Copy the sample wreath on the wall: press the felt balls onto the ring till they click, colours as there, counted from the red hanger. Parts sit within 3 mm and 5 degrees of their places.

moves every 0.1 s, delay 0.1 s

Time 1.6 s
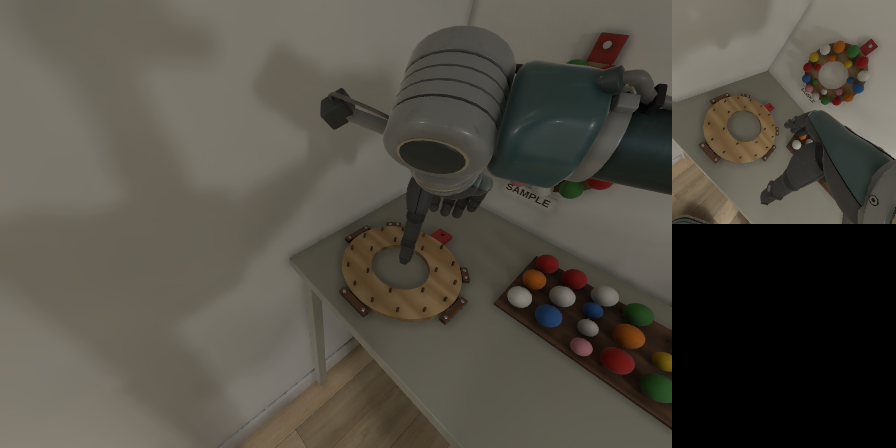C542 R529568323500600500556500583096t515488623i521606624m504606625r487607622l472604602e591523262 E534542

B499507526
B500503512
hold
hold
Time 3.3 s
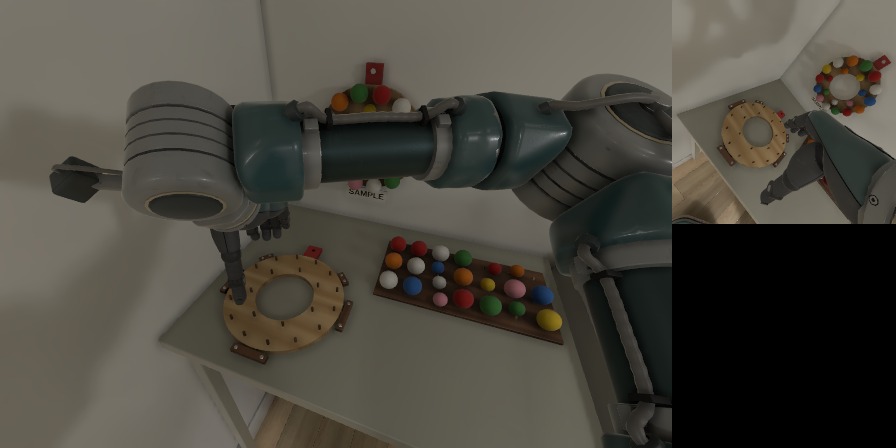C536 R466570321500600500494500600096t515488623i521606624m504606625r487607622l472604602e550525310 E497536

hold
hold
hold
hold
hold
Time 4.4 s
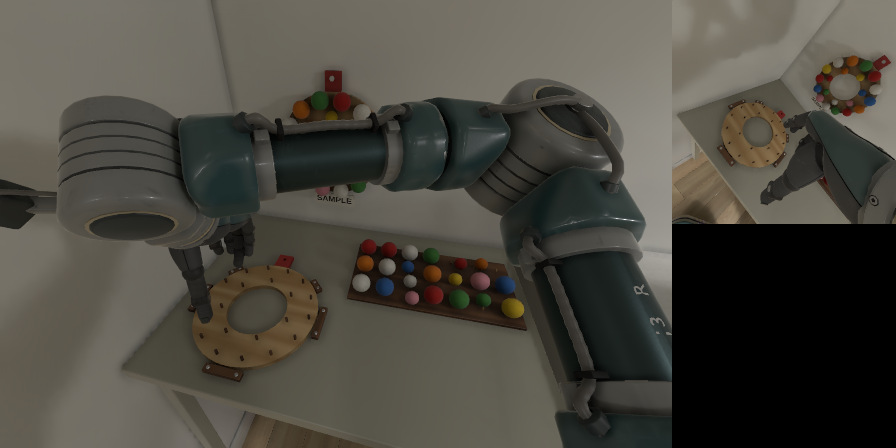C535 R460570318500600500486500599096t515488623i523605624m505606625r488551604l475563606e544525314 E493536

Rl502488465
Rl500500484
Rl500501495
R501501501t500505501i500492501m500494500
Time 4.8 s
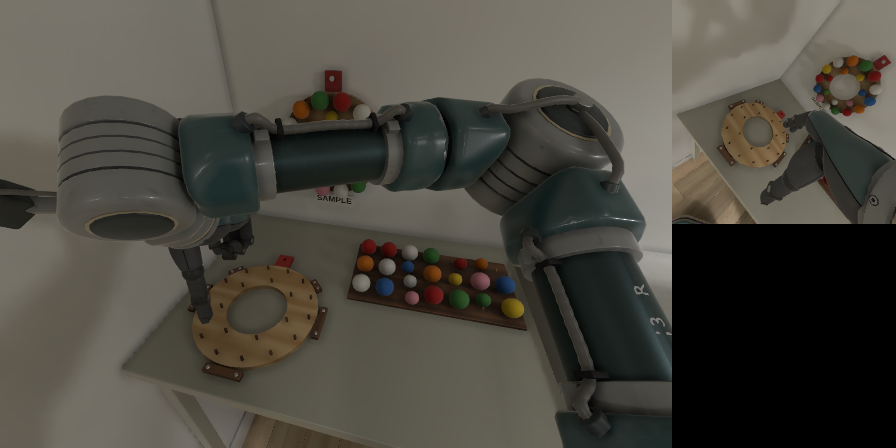C535 R460570318500600500486500599096t515488623i524605624m506606625r490540567l478538562e544525314 E493536

R504504504500499500500t500511501i500486501m500489500
R510510510500497500500t500511501i500487500m500488500
R516516517500496500500t500513500i500489500m500488500
R523522524500496500500t500512500i500489500m500488500
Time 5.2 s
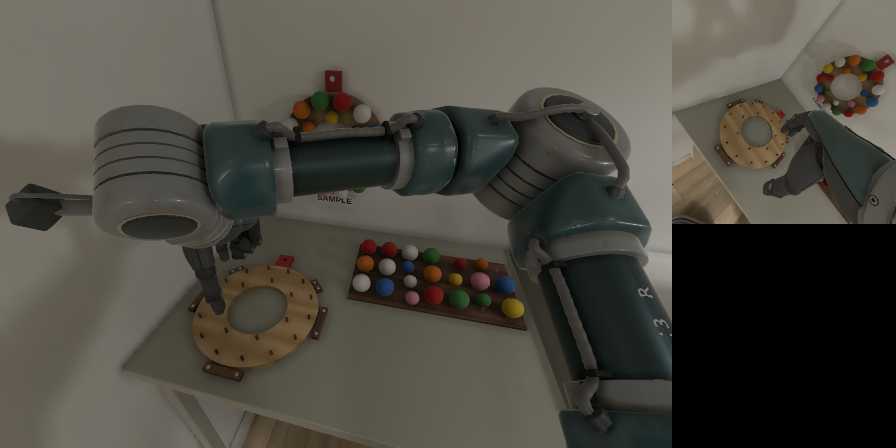C535 R463573321500600499484501599079t515499624i524590625m506594625r490540567l478539560e547527315 E493536

R528528529500496500500t500512500i500494500m500488500
R532531533501496500500t500505500i500495500m500495500
R533532534501496500500t500504500m500496500e541526496
R533531535501496500500t500504500i500497500r500500499l501500499e539523493
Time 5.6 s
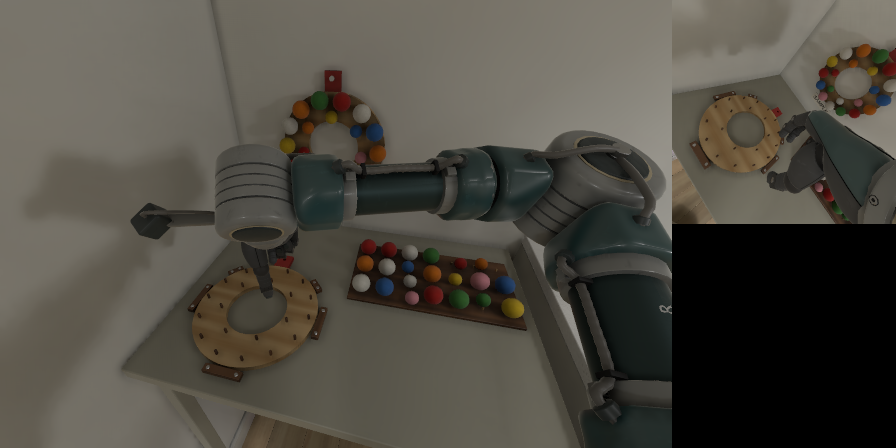C535 R474584333500600500478500598056t515511624i524582625m506582625r490540567l478539560e561536315 E493536

R532531535500496500500t501518498i499491499m500491498r500500497l501500497
R533531535500497500500t500503500i500498500m500498500r500501500l500500499
R533532534501497500500t500496500i500503500m500502500r500500501l500500501
R533532534501496500500t499491501
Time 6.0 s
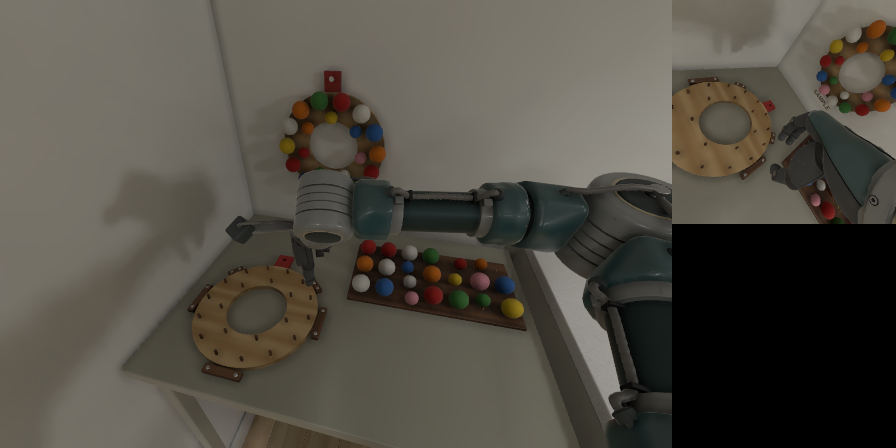C535 R487597348500600499473501596042t516520624i524577625m506577625r490540565l479539558e576546312 E493536

R533531534501496500500
R533531535501496500500e520515489
R532531535501496500500
R530529533500496500500
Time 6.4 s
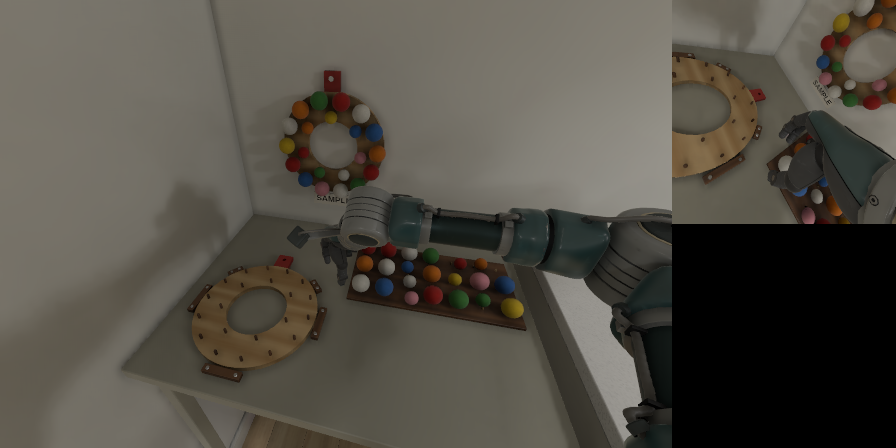C535 R501610362500600500467500595053t515513625i524581625m506581625r490540566l479539560e586554308 E493536

R527525528500496500500
R521520521501497500500
R515513515501498500500
R508507508501498500500
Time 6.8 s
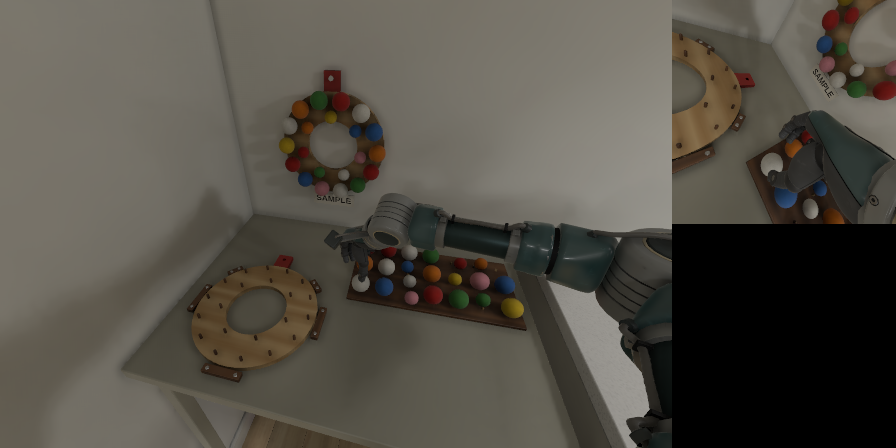C535 R511620373500600500463500593053t515513625i524581625m506581625r490540566l479539560e589559305 E493536

R503503503
hold
hold
hold
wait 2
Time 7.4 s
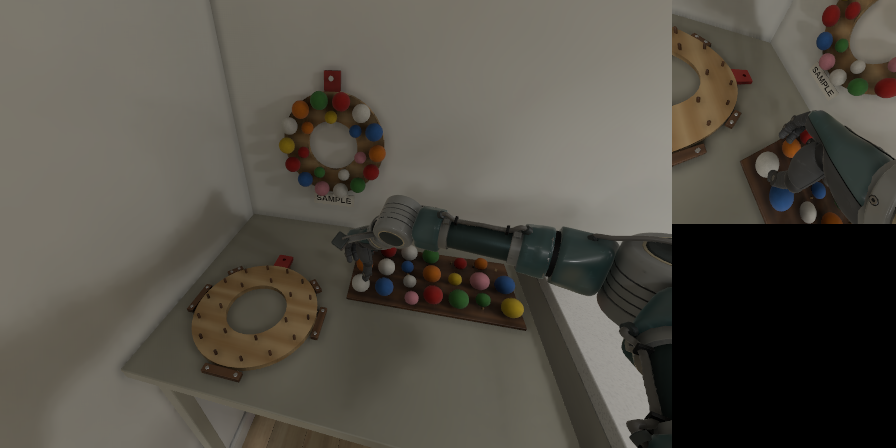C535 R512621375500600500461500592053t515513625i524581625m506581625r490540566l479539560e590560305 E493536

R498498498
hold
hold
R499500498
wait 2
R503502495
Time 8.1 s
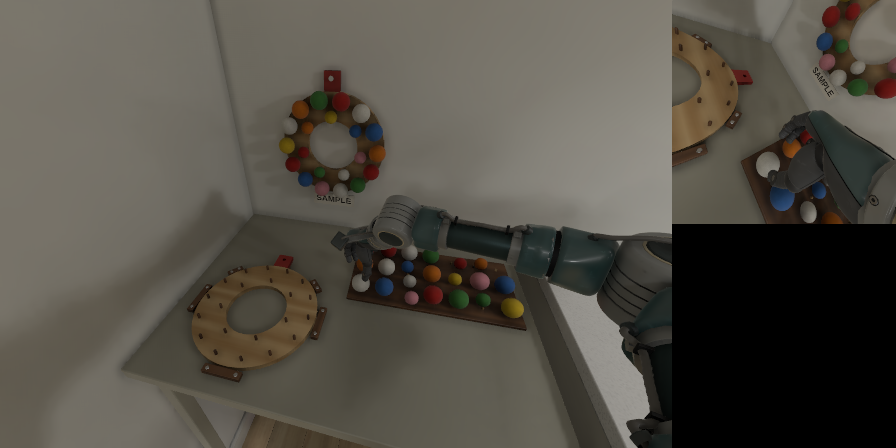C535 R512621374500600500461500592053t515513625i524581625m506581625r490540566l479539560e590560305 E493536

R506506491
R506513492
R502518496
R499520499
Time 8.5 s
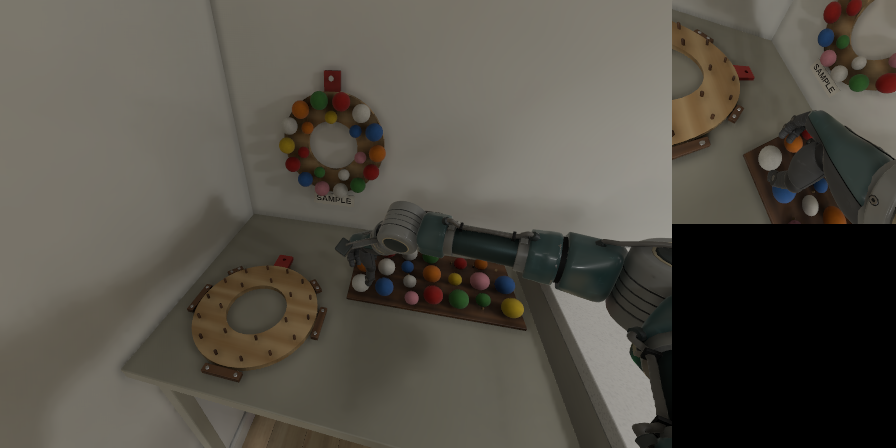C535 R514623372500600500461500592053t515513625i524581625m506581625r490540566l479539560e592562303 E493536

R498518499
R499512499
R499507499t500505500i500497500m500498500
R499502499t500507500i500495500m500495500e499498501
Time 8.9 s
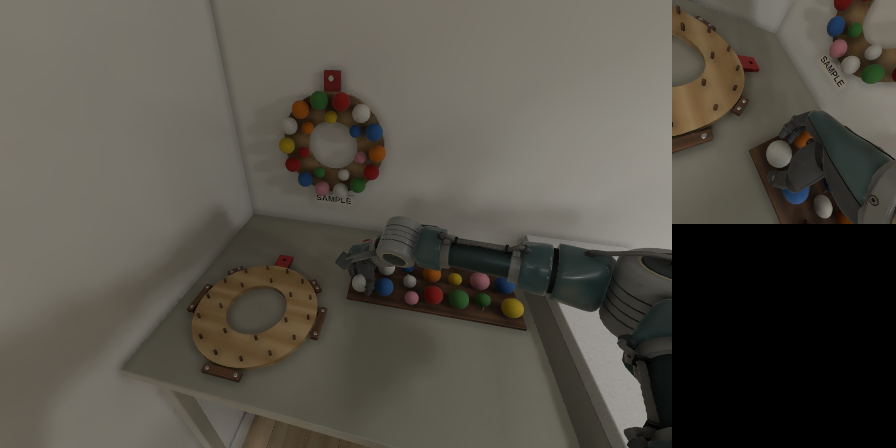C535 R514631372500600500461500592053t515513625i524581625m506581625r490540566l479539560e592565303 E493536

R499502499i500495500
Rt500505499i500495500m500496500
Ri500495500m500496500
Rt500502500m500496500
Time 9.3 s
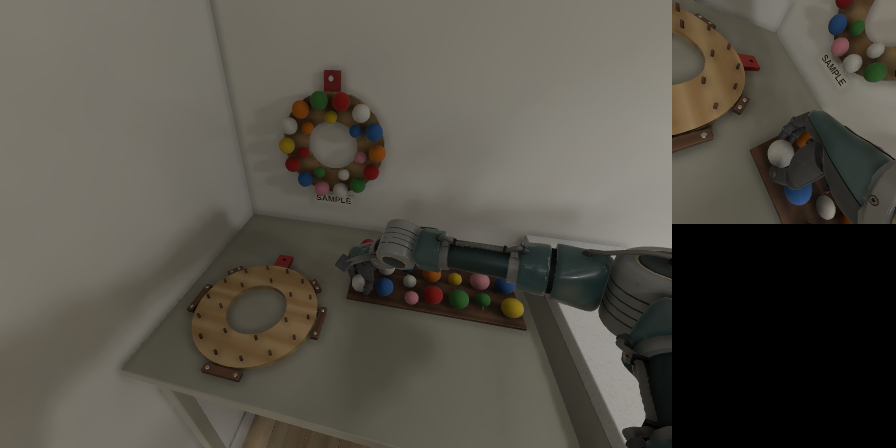C535 R514632372500600500461500592040t515520624i524575625m506576625r490540566l479539560e591564304 E493536

R500498499t500505500i500498500m500499500r500500499l500500499
R499492499t501512498i499496499m500497499r500500497l500500497
R499483498t502518496i499493499m500494498l501500497
R495471495t502516496r500500497
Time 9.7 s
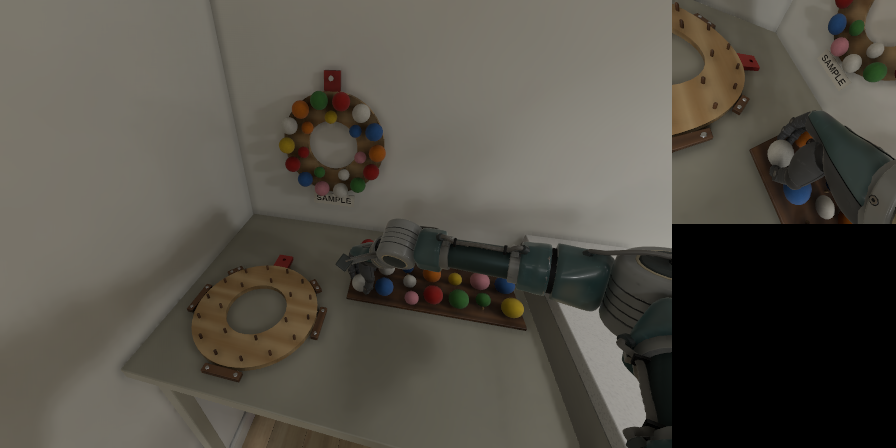C535 R514631372500600500461500592038t515522624i524574625m506574625r490540565l479539559e591564304 E493536

R490464491500501500500t501514497i499491498m500493498r500500497l501501497
R480468485t501510498i499492499m500494499
R472480478500501500500r500500497l500500498
R464490471500501500500r500500497l500500498e486495510
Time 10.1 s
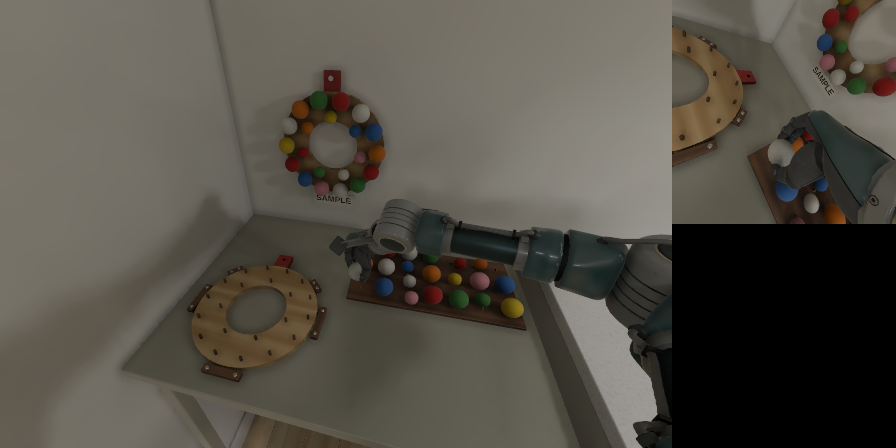C535 R510619369500600500462500593036t515523624i524574625m506574625r491540561l479540555e591560304 E493536

R459495467500502500500t500512498l500500498e479495514
R456498465r499501498l500501498e475498516
R455500465499501500500t501514497m500494498e471501517
R455500465499502500500t501515497i499492498m500493498r500501499l500501499e469500517
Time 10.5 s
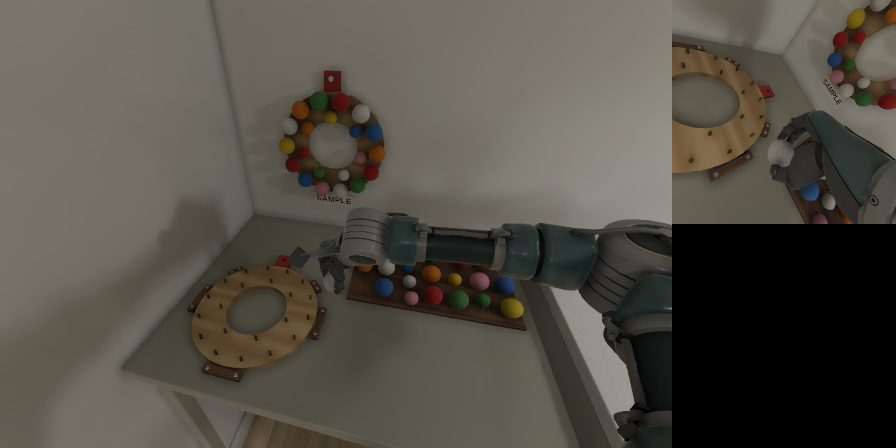C535 R495616357500600501464499593037t515522624i524573626m506573625r490540558l479540552e584558309 E493536

R455499464t502516496i499491498r500501499l500501499e465500517
R455499464e461502517
R456500464500501500500t502517496r500501499e458502515
R456501465500502500500r500501499e455502514
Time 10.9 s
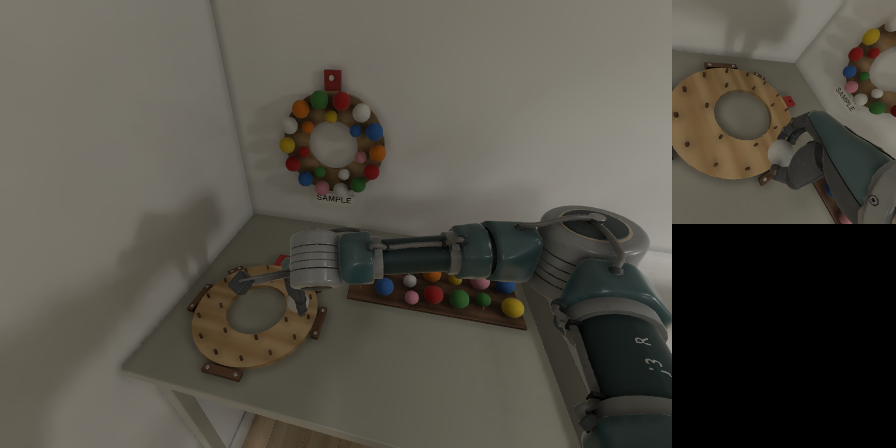C535 R478616343500600500466500594036t515522624i524573625m506573625r490541557l478542551e570558316 E493536

R457501465t501512498i500494499m500495499e453503511
R460501468500502500500i500493499r499502499e455504509
R467504473t501514497i499492498m500494498e460503505
R476508480t501516496i499491498m500493498
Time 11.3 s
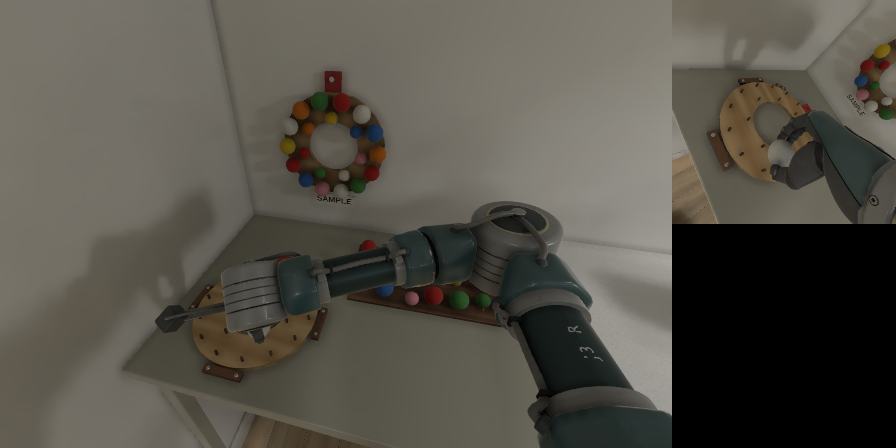C535 R461617330500600500468500595036t515522624i524573625m506573625r490542556l478542551e552559320 E493536

R484509487500501500500t501512498i499494499m500495499
R492507493
hold
hold
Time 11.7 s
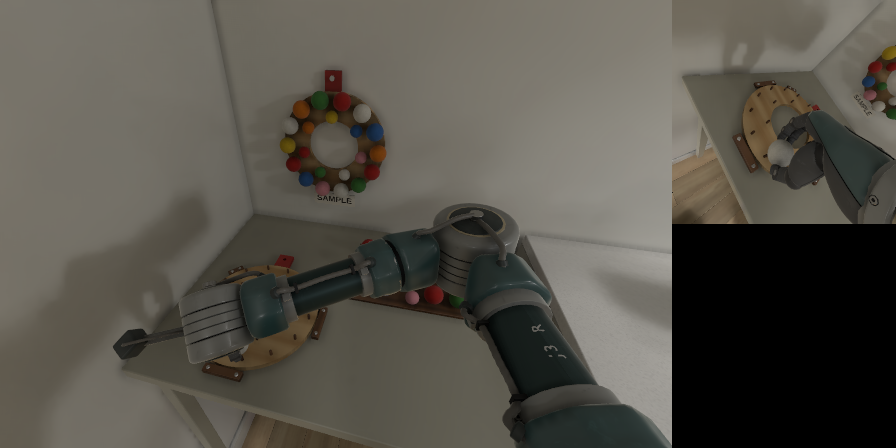C535 R454619324500600500470500595037t515522624i524573625m506573625r490543556l478542551e543561321 E493536

hold
hold
R497508501
R496517503t501511498
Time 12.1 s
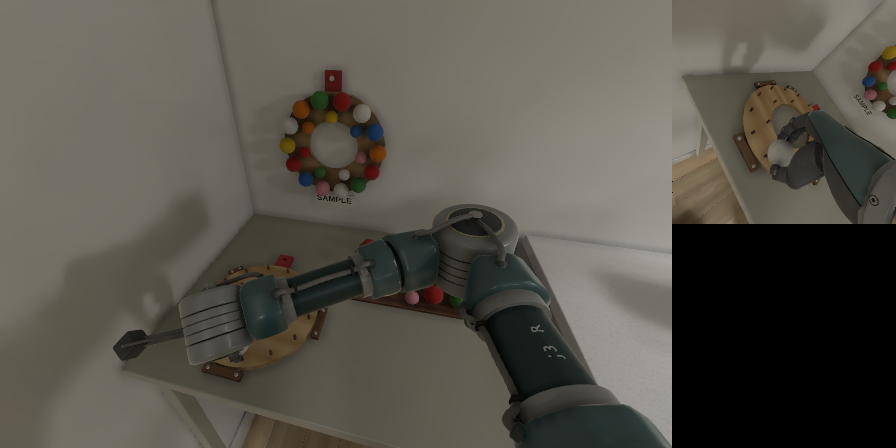C535 R454620324499600500470500595037t515522624i524573625m506573625r490543556l478542551e543561321 E493536

R497520503
R499517501
R500513499
R500513499t501514497i499492499m500494498r500500501
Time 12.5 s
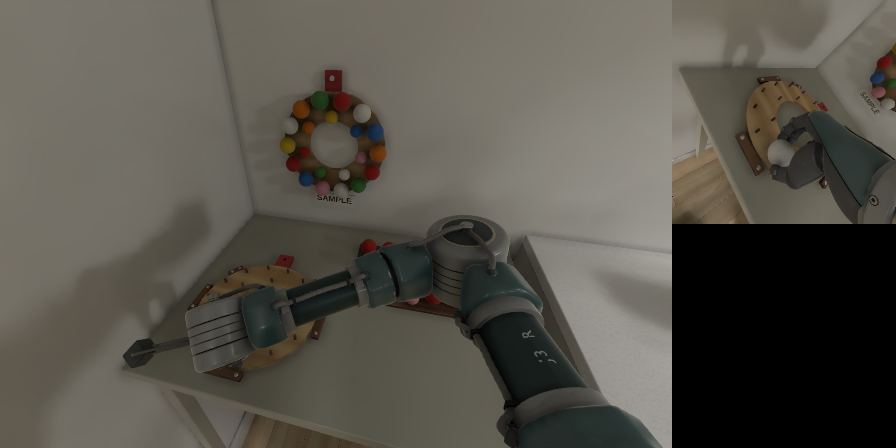C535 R453627325500600500470500595037t515522624i524573625m506573625r490543556l478542551e542565321 E493536

R499512499t502524493i498487497m500489496r500499501l500500501
R499512499t503532489i498483495m500485494
R499511499e499502500
R500513499t504536486i498482495m499484494r500501499l500500499e499502500
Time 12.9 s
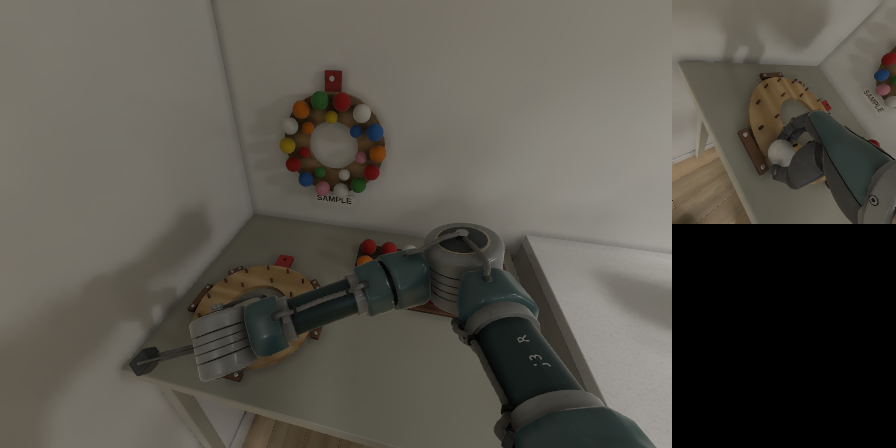C535 R453631325499600500470499595035t515523624i524572625m506572624r490542557l478542552e542568321 E493536

R500513499t505540484i498480495m499482494e497505499
R500511499t506544481i498478494m499480493e499507499
R500506499
R500501499
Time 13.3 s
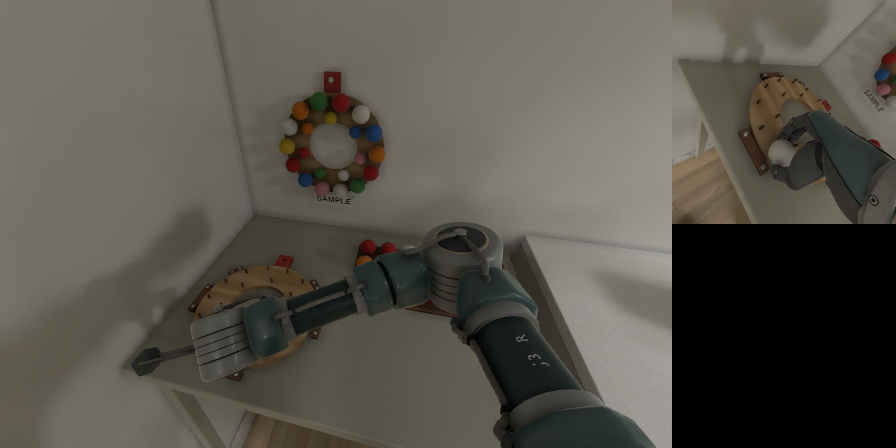C535 R453631326499600501470499595034t514523624i524572625m505572624r490543556l478542551e541568322 E493536

R500498499t506543481
R500496498t505541482i497479494m500482493
R500495498t505539484i497481495m500483494
Rt504532489i498484496m500486496
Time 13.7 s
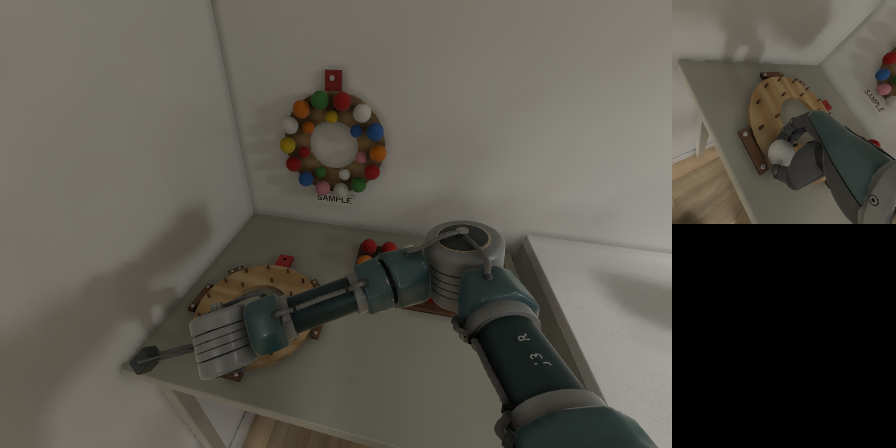C535 R454630325500600500470500595034t514523624i524572625m505572624r490543556l478542551e542567321 E493536

Rt504534488i498483496m500485495
Rt504532489
Rt504530490i498484496m500486495
R499500499t502516496i499492498m500493498
R499502499t500501500i501500500m500499500
R499503499t500499500i500501500m500501500
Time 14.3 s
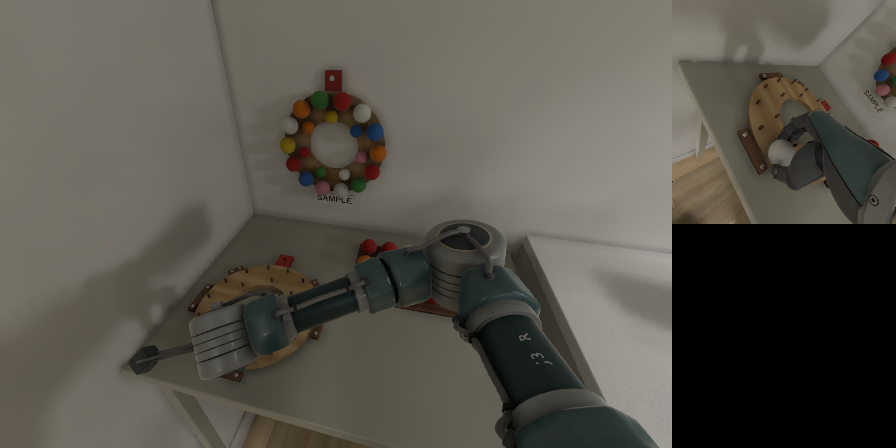C535 R454630325499600500470500595035t514523624i523573625m505573625r490543556l478542551e542567321 E493536

Rt500499500i500502500m500502500
Rt500499500i500502500m500502500
Rt500499500i500503500m500503500
R499496499t501491499i500507500m500508500r500498503l501499503
R499489499t501493500i500505500m501506500r500499503
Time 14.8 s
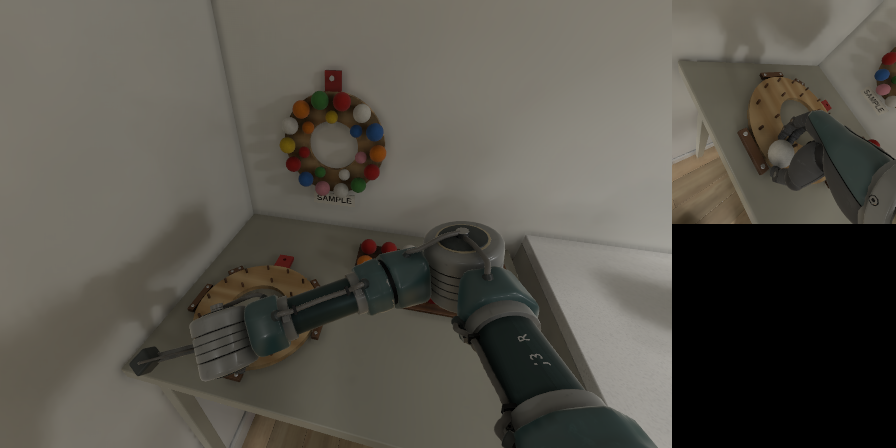C535 R453630325499600500470500595042t514519624i524576625m505576625r490543556l478542551e542568321 E493536

R502478500i500502500m501502500r500498506l501498506
R507469502r500500504l500499503e511479501
R517469505r500500502l500500503
R527476508t500501500r500500502l500500502
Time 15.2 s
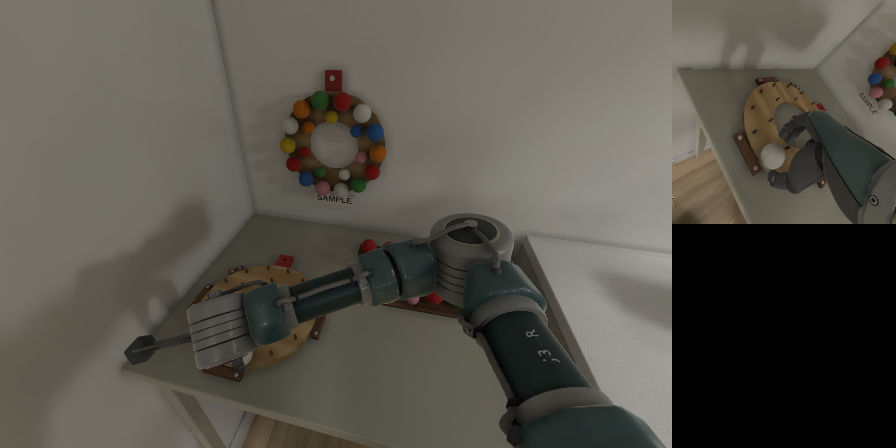C535 R455623326499600500470500595053t515512624i524580625m506581625r490541562l478539556e544563321 E493536

R540486513
R549492517r500500502l501500502
R554496519r500500502e558496485
R555499519l501500501e557495480
